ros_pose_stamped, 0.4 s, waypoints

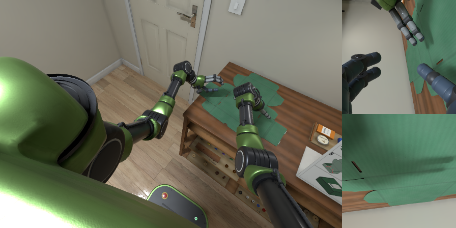R 780 -79 844, 56 -6 -83, 17 98 4, 126, tips 0 -103 127, 12 102 129, -12 102 129. L 746 137 926, 44 -88 -15, -3 16 -99, 50, tips 0 34 145, 12 -33 147, -12 -33 147. Base. Head 33 57. Camera 94 39 1568, 45 29 -84, 54 -84 0
right_pose: {position: {x: 0.7796, y: -0.0791, z: 0.8444}, orientation: {x: 0.089, y: 0.952, z: -0.005, w: 0.293}}
right_gripper: {position: 0.1261}
right_thumb: {thumb_x: 0.0000, thumb_y: -0.1032, thumb_z: 0.1271}
right_index: {index_x: 0.0115, index_y: 0.1022, index_z: 0.1286}
right_middle: {middle_x: -0.0115, middle_y: 0.1022, middle_z: 0.1286}
left_pose: {position: {x: 0.7457, y: 0.1373, z: 0.9264}, orientation: {x: -0.159, y: 0.743, z: -0.629, w: 0.164}}
left_gripper: {position: 0.0499}
left_thumb: {thumb_x: 0.0000, thumb_y: 0.0343, thumb_z: 0.1454}
left_index: {index_x: 0.0115, index_y: -0.0328, index_z: 0.1468}
left_middle: {middle_x: -0.0115, middle_y: -0.0328, middle_z: 0.1468}
base: {forward: 0.0000, left: 0.0000, turn_left: 0.000}
head: {pan: 0.570, tilt: 0.997}

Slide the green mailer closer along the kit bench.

right_pose: {position: {x: 0.7784, y: -0.0656, z: 0.8045}, orientation: {x: 0.089, y: 0.952, z: -0.005, w: 0.293}}
right_thumb: {thumb_x: 0.0000, thumb_y: -0.1034, thumb_z: 0.1272}
right_index: {index_x: 0.0115, index_y: 0.1028, index_z: 0.1287}
right_middle: {middle_x: -0.0115, middle_y: 0.1028, middle_z: 0.1287}
left_pose: {position: {x: 0.7457, y: 0.1374, z: 0.9261}, orientation: {x: -0.159, y: 0.744, z: -0.629, w: 0.161}}
left_gripper: {position: 0.0502}
left_thumb: {thumb_x: 0.0000, thumb_y: 0.0345, thumb_z: 0.1454}
left_index: {index_x: 0.0115, index_y: -0.0331, index_z: 0.1468}
left_middle: {middle_x: -0.0115, middle_y: -0.0331, middle_z: 0.1468}
base: {forward: 0.0000, left: -0.0005, turn_left: 0.000}
